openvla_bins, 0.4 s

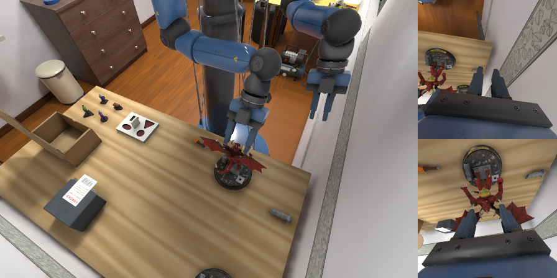R 82 12 593, -23 85 48, 85 41 -33, 53. L 318 -70 592, 4 86 51, 88 21 -43, 22. Base. Camera 687, -4 -56 -83

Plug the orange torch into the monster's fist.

123 96 116 138 111 107 61 128 128 128 128 128 128 59 128 128 128
